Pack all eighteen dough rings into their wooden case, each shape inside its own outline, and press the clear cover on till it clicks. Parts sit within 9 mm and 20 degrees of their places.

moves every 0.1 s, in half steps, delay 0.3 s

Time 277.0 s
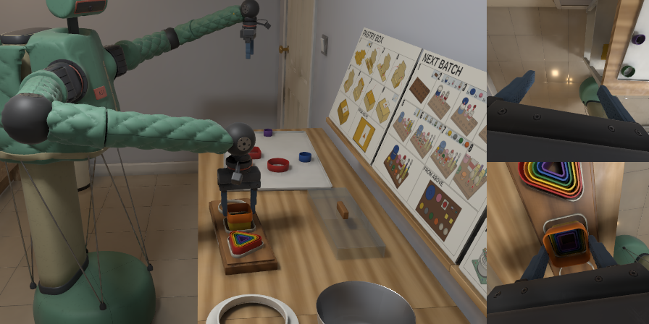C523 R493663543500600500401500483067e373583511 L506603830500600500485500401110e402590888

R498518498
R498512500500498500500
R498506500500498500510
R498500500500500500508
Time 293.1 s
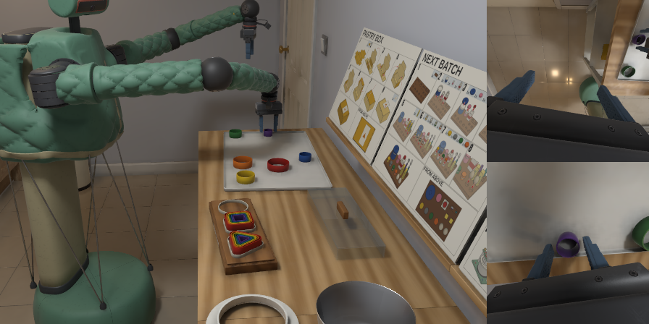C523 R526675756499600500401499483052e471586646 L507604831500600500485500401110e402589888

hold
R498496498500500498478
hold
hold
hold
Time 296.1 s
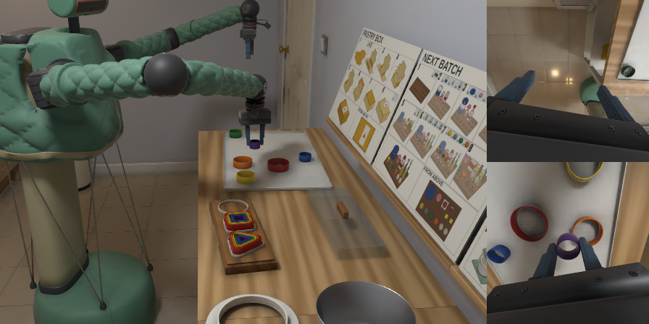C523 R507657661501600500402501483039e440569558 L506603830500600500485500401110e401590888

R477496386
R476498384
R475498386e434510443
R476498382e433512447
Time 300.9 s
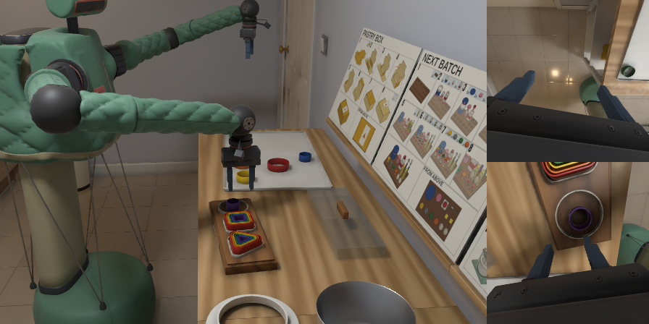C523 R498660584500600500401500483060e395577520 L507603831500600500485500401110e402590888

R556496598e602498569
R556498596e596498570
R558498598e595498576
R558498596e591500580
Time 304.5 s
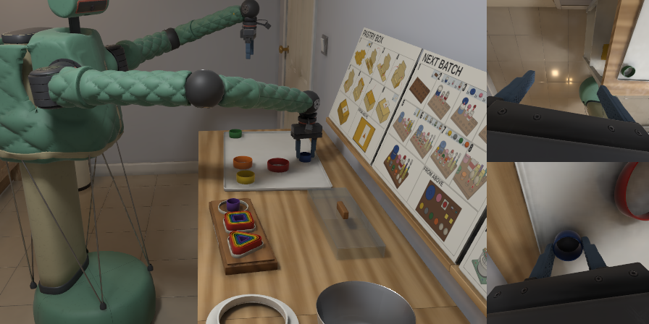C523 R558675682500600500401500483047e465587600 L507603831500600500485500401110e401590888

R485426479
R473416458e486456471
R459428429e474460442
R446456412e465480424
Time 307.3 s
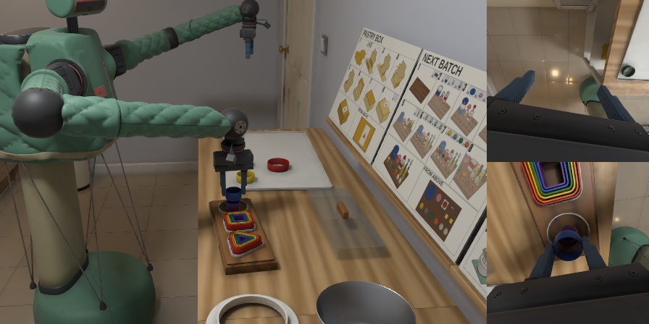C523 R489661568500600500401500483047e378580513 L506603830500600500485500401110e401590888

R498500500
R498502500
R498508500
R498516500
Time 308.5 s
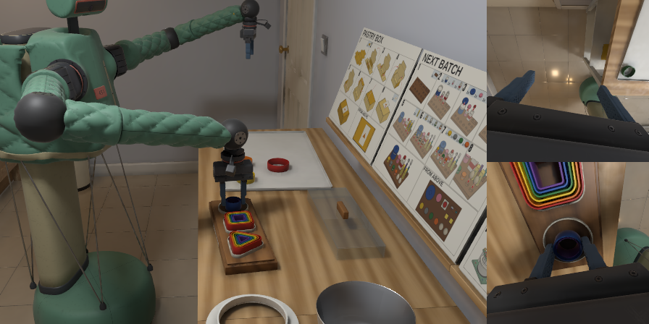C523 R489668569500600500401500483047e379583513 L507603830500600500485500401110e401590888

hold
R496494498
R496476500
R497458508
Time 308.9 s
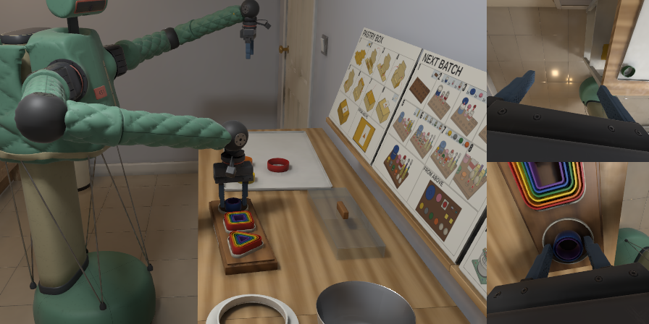C523 R489669569500600500401500483055e379583513 L507603830500600500485500401110e401590888

R499456544e527478512
R498464584500500500513
R499476608
R498490616
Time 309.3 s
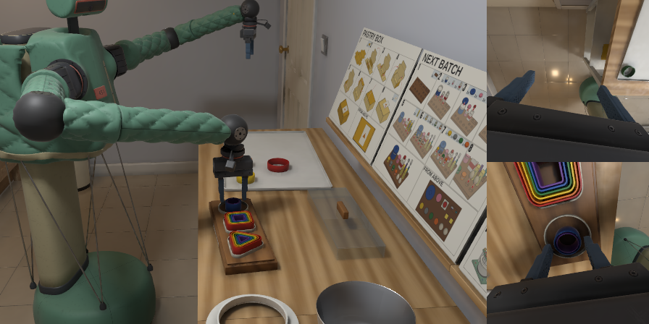C523 R489663570500600500401500483055e378582513 L506603830500600500485500401110e401590888

R498496616e580486537
R498498618e580480539
R498496616e583482546
R496498616e585488550
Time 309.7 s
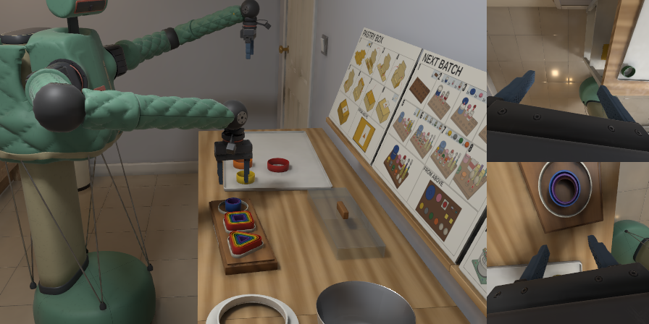C523 R489660596500600499401500483068e392577519 L507604831500600500485500401110e401590888

R496498616e585488554
R498498618e588490560
R498496618e588492564
R498498614e586494568
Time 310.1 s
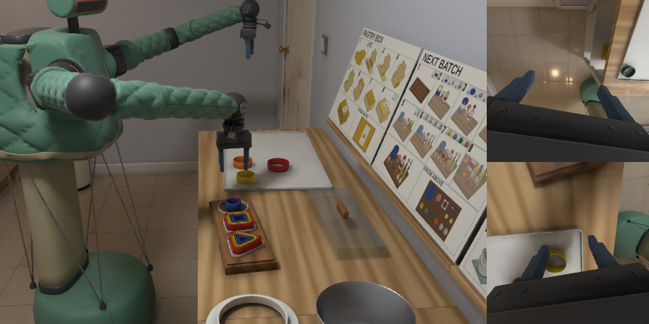C523 R489660617500600499401500483068e404574526 L507604831500600500485500401110e401590888

R496498616e587494576
R496498616e585496580
R498496616e583498584
R498498616e580500588
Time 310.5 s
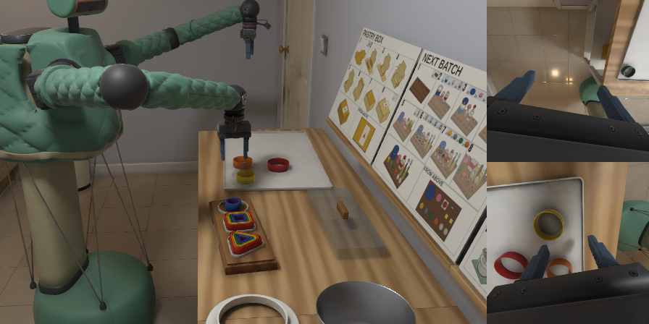C523 R489660642500600499401500483068e421571538 L507604831500600500485500401110e401590888

R498498616e576500589
R496498614e572504593
R496496616e570504599
R496498616e565506601
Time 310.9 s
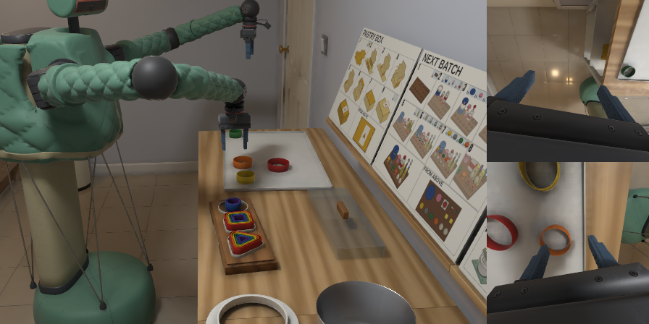C523 R489660670500600499401500483068e441569559 L507604831500600500485500401110e402589888

R498496614e560506600
R498496616e557510606
R498496614e551510606
R496498616e547510609
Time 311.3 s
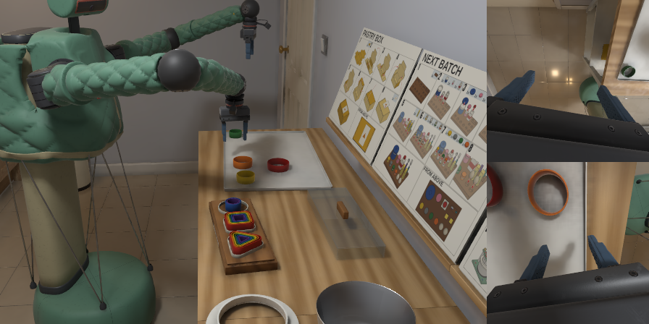C523 R489660695500600499401499483068e454568579 L507604831500600500485500401110e402589888

R496498614
R498498614
R498498616
R498502614
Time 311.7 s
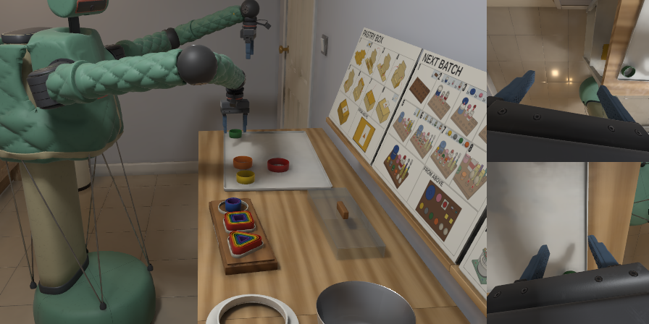C523 R489660716500600499401499483068e461568596 L507604831500600500485500401110e402589888

R497514610e523524612
R497528602
R498538566
R498540532
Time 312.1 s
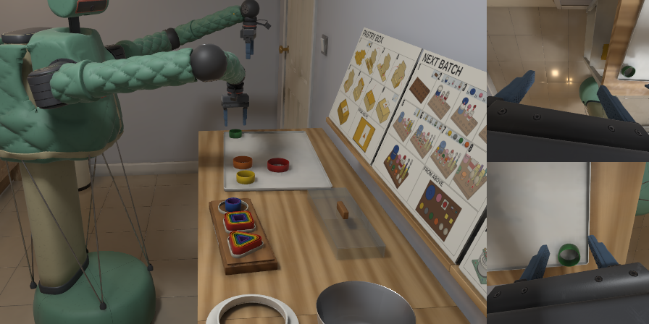C523 R489661741499600499401499483068e467571618 L507604831500600500485500401110e402589888

R500524506
R498508498
hold
hold
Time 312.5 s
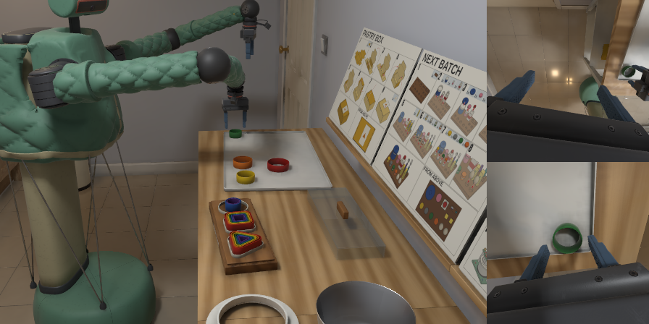C523 R489669753500600499401499483068e470577634 L507604831500600500485500401110e402589888

R496506498
R498514498
R498522498
R498522498
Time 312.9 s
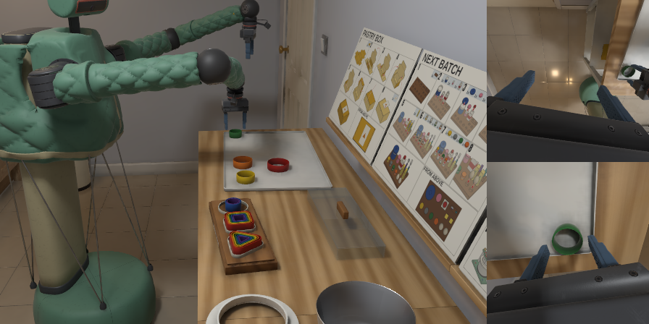C523 R489670753500600499401500483068e470577634 L506603831500600500485500401110e402589888

R496516498
R498508498
hold
hold
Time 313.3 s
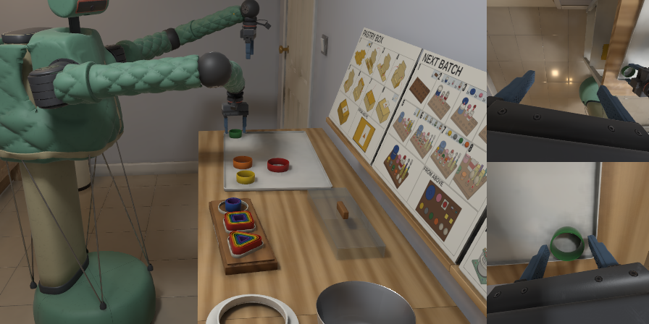C523 R489675753500600500401500483068e471580634 L507604831500600500485500401110e402589888

R498496498500500500478
hold
hold
hold
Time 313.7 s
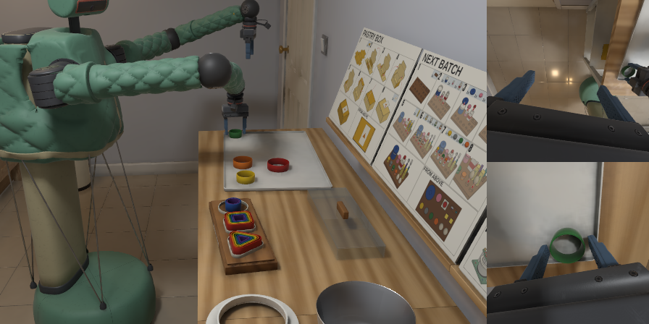C523 R489675753500600499401500483068e471580634 L506603831500600500485500401110e402589888

R496494500
R496478500
R498456496
R499428480
R497418460
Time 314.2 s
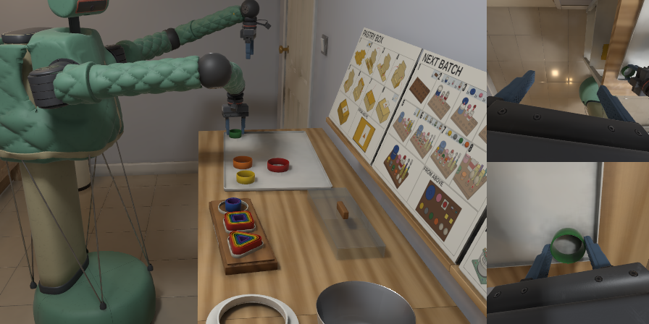C523 R489675753500600499401500483056e471580634 L507604831500600500485500401110e402589888

R499430430e488464439
R498454404e485474421
R497476390e482488407
R498490386e480500406
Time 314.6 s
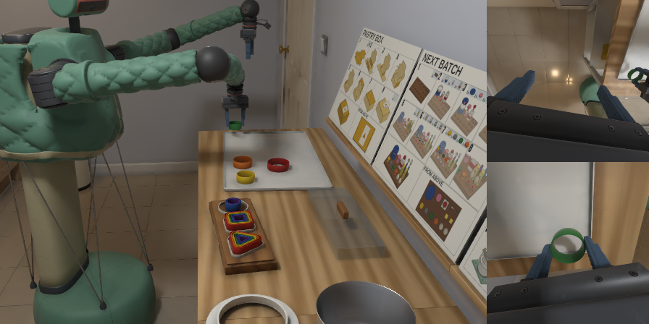C523 R489661748500600500401500483056e468571625 L507604831500600500485500401110e402589888

R497496388e476504406
R497498388e472504406
R497496388e468504406
R498496386e464504407
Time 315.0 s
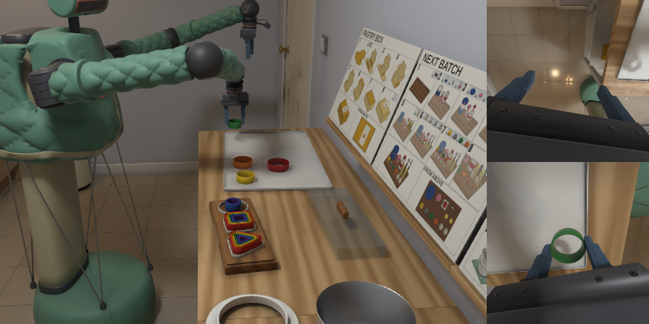C523 R489657728500600500401500483056e465568608 L506603830500600500485500401110e402589888

R500498384e460506407
R498498384e458508413
R497496388e455508417
R497498390e451510417
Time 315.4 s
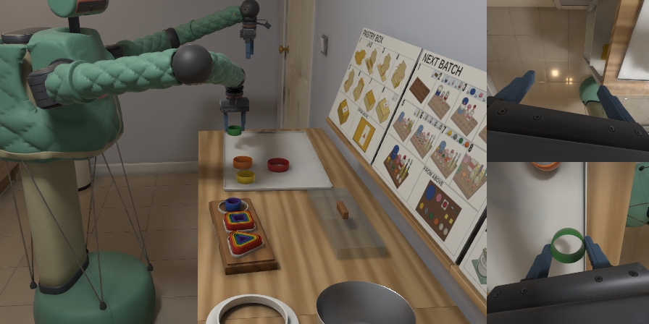C523 R489657705500600500401500483056e457567587 L507603831500600500485500401110e402589888

R498498386e447510418
R499498388e445510422
R500496386e441510424
R497498388e441512430
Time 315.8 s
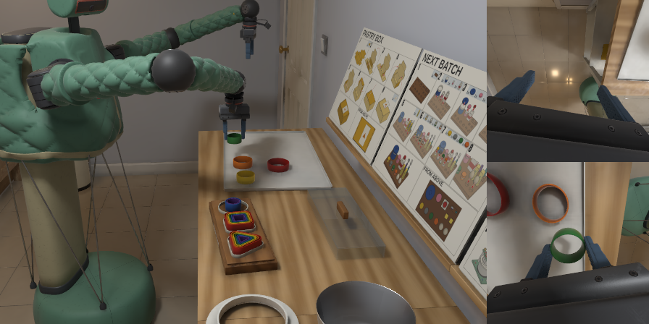C523 R489657681500600500401500483056e446567566 L507603830500600500485500401110e402589888

R497496388e437512430
R498498386e436514436
R497498388e436514440
R497498388e436516444
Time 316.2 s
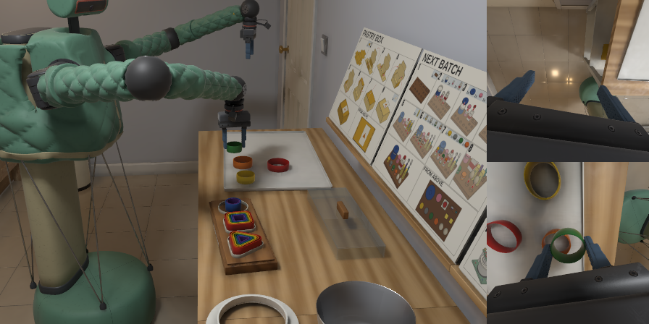C523 R489657654500600500401500483056e428569545 L507603830500600500485500401110e401590888

R500498386e435516448
R500498386e435516452
R497496388e437516456
R498496386e439518460
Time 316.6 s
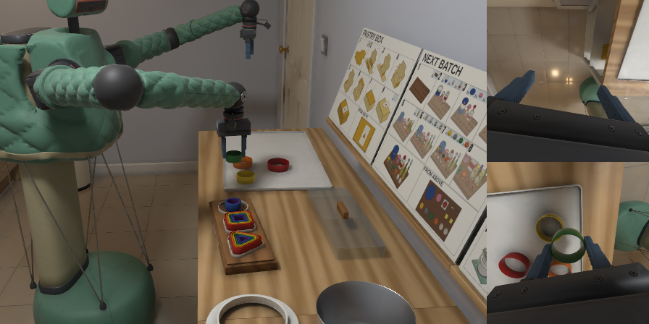C523 R489657633500600500401500483056e416571534 L506603830500600500485500401110e401590888

R498498386e440518464
R498500386e442516468
R499498388e446514472
R500498386e448516474
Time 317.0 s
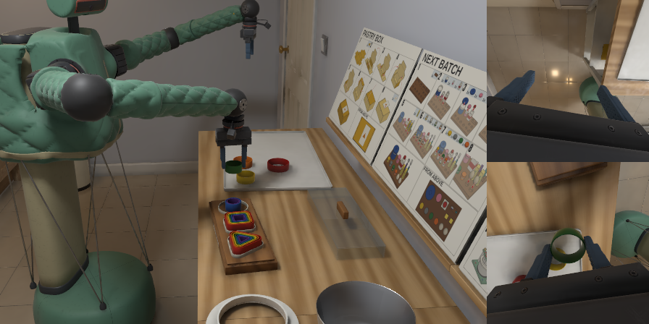C523 R489656610500600500401500483056e400574523 L507603830500600500485500401110e401589888

R498502386e453518479
R497506394e461516483
R497514420e477512490
R499520454
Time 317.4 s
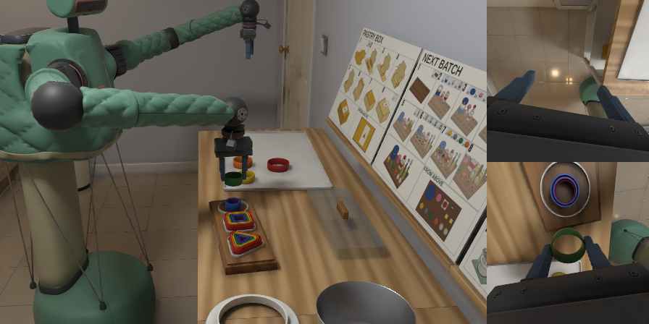C523 R489657583500600500401500483056e383578515 L506603831500600500485500401110e401589888

R499514480
R498504494
hold
hold
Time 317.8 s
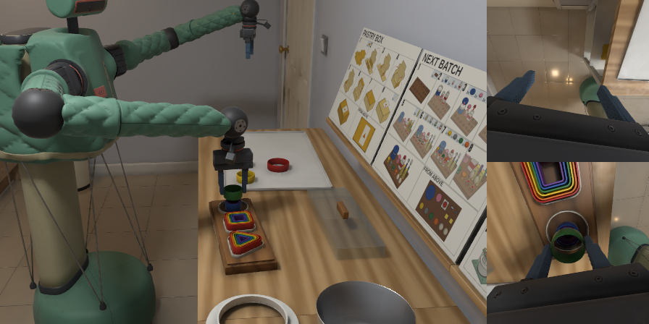C523 R489660569500600500401500483056e378580513 L506603830500600500485500401110e401590888

R496500500
R498504500
R498510498
R498516498
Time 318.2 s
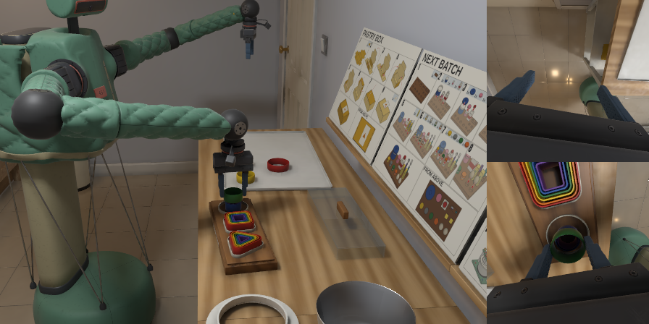C523 R489661569500600499401500483056e378581513 L507603830500600500485500401110e402590888

R498520498
R498520500
R498520500
R498520498
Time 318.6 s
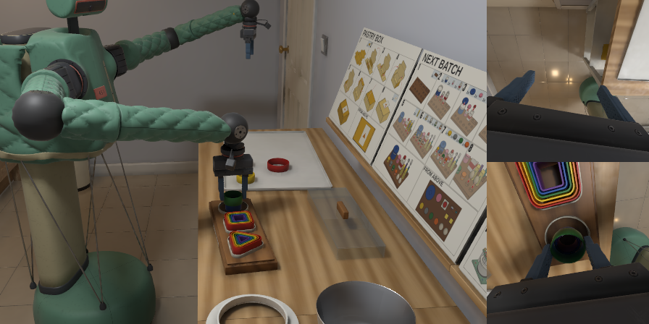C523 R489664568500600500401499483056e378582513 L507603830500600500485500401110e402590888

R498514498
R498504498500500500510
R498498500500500498508
hold
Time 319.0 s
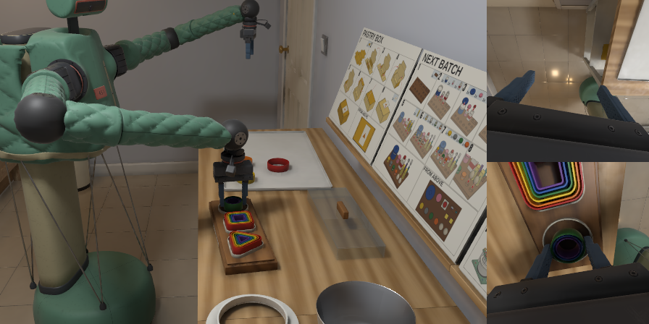C523 R489668568500600499401499483056e379583513 L507603830500600500485500401110e401590888

hold
R498496498
R498480498
R498464506
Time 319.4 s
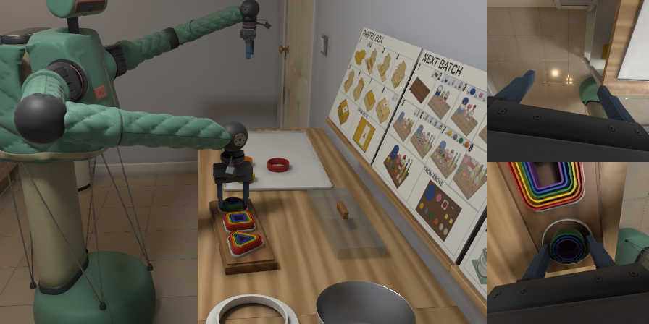C523 R489669569500600499401500483064e379583513 L506603830500600500485500401110e401590888

R503456538e529480512
R507462573500500502514e553474522
R514472595e570480529
R515486605e580484535
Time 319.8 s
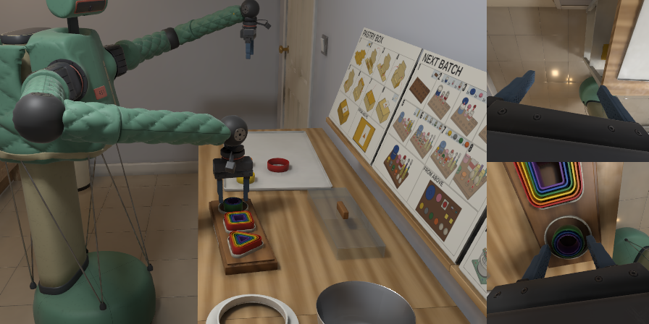C523 R489663572500600500401500483064e380581513 L506603830500600500485500401110e401590888

R515494609e584484540
R515496609e583488542
R513498605e581490543
R513498607e585490550
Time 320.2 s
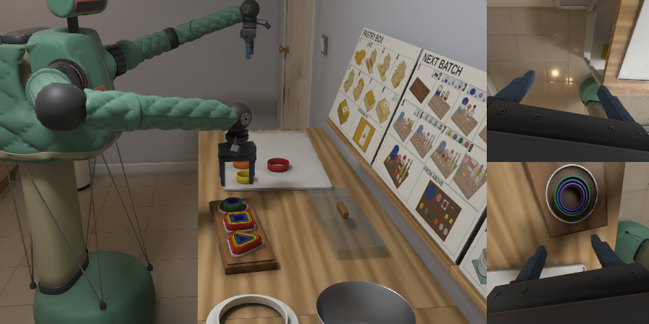C523 R492660590499600499401499483078e389578518 L507604831500600500485500401110e402589888

R513500607e585492554
R513504605e584494558
R513520601e584502560
R512532589e577514555
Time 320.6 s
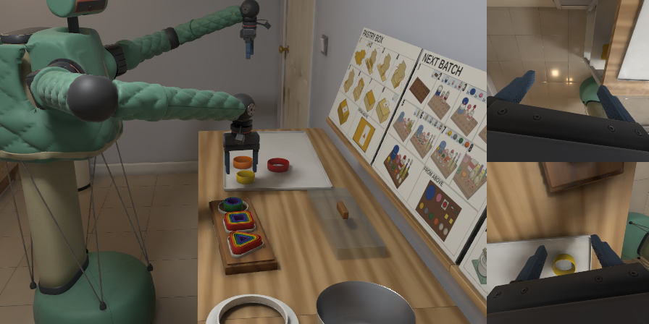C523 R496660612499600499401499483078e405575526 L507603830500600500485500401110e401589888

R506540557e555518542
R502538526502500498500
R498520504
hold
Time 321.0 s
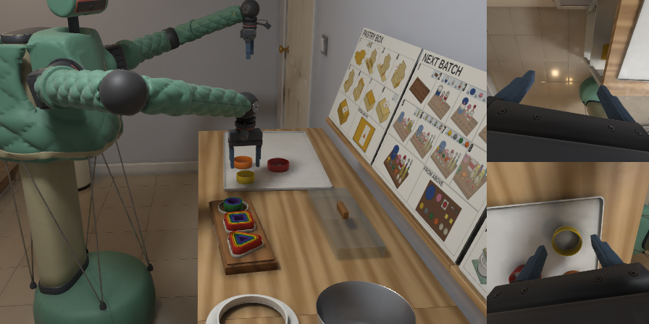C523 R499666634499600499401499483078e423575539 L507604831500600500485500401110e402590888

hold
R498498500
R500500500
R500508498
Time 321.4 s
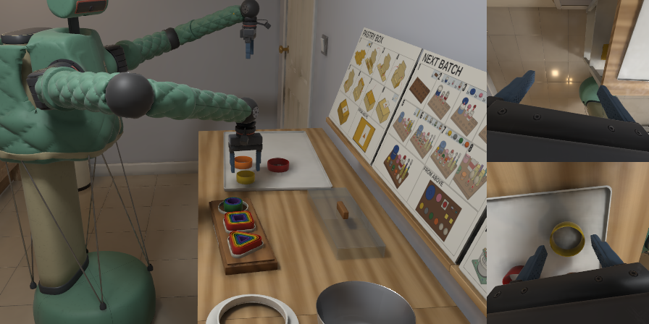C523 R499669634500600500401500483078e423576539 L506603830500600500485500401110e402590888

R500516498
R498522498
R498524498
R498518498
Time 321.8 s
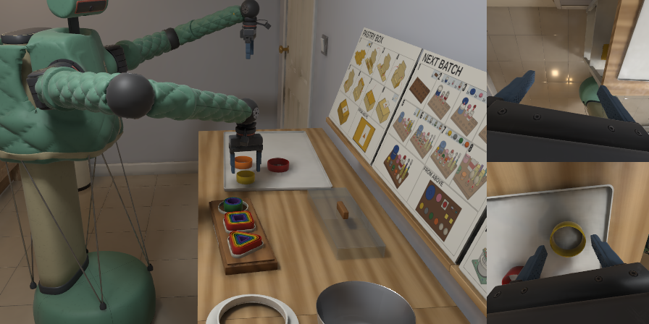C523 R499671634500600500401500483078e424577540 L507604831500600500485500401110e401590888

R498508498
hold
hold
R498498500500500500478
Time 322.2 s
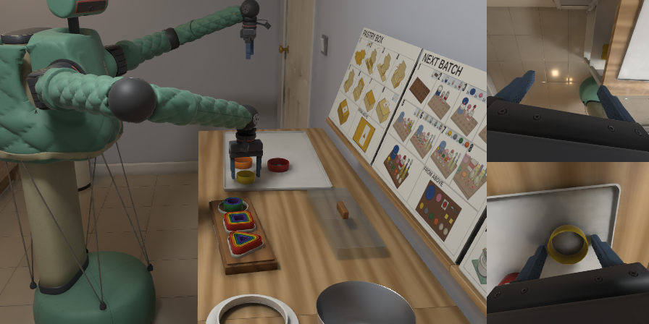C523 R499675634500600500401500483078e425580540 L507603830500600500485500401110e402590888

hold
hold
hold
hold
hold
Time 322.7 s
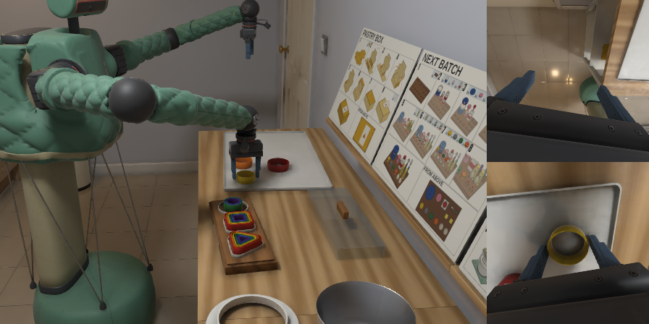C523 R499675634500600500401500483065e425580540 L507603831500600500485500401110e401590888

R498494498
R498478498
R496456496
R493430482e486472493
R493414461e471466482
R487430431e452476467
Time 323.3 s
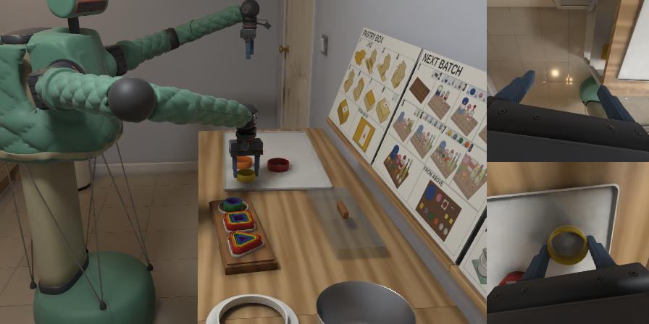C523 R499673634500600500401500483064e425579540 L507604830500600500485500401110e402590888

R482454405
R481478391
R481490387
R481496387e433512457
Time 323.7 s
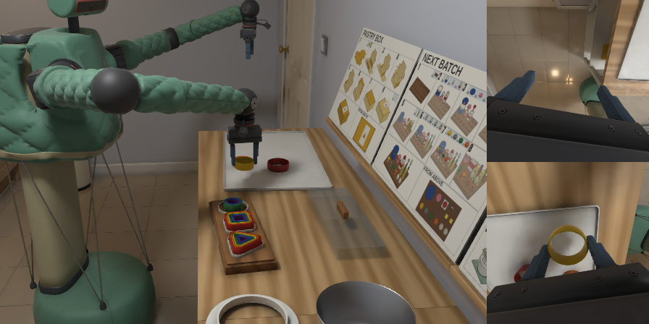C523 R497658621500600500401500483064e412573531 L506604831500600500485500401110e401590888

R481498389e436510464
R481498391e440514468
R479498388e440518470
R480502384e440518472
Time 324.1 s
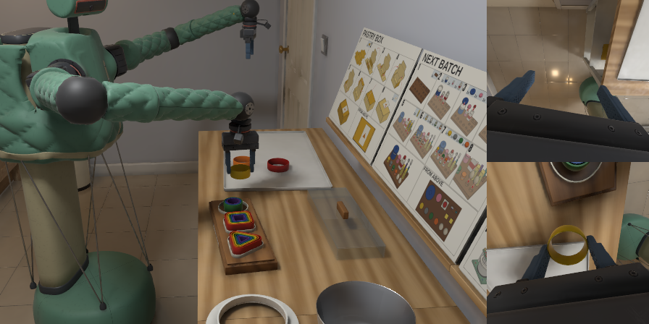C523 R494657601500600500401500483064e400575523 L507603830500600500485500401110e401590888

R481508395e451520479
R485516419e467516486
R491520453
R497514480
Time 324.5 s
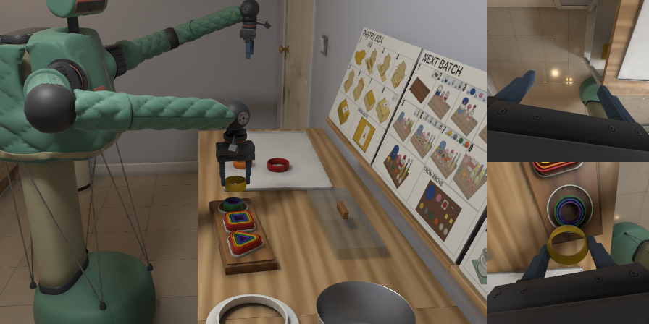C523 R490657577500600500401500483064e384578516 L506603831500600500485500401110e401590888

hold
hold
hold
hold
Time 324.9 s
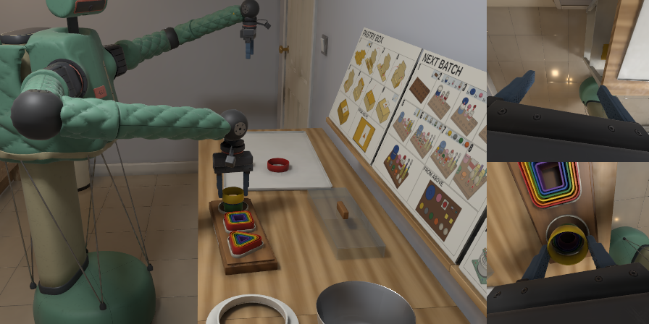C523 R489661568500600500401500483064e378581513 L507603830500600500485500401110e401590888

hold
R498500500
R498504500
R498510500
R496516500
